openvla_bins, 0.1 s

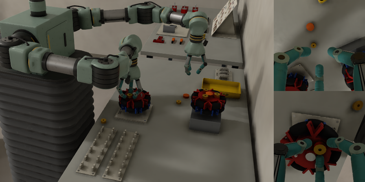R -31 15 1418, -2 87 50, -81 -31 50, 35, tips 0 -25 146, 23 12 146, -22 14 146. L 264 -98 1497, -2 87 50, 98 13 -17, 38, tips 0 27 147, 23 -14 147, -24 -14 147. Base. Camera 1651, 2 -87 -50

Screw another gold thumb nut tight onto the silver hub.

128 128 128 128 128 128 69 128 128 128 128 128 128 127 128 128 128 128 128 128 128 128 69 128 128 128 128 128 128 128 128 128 128 128 128
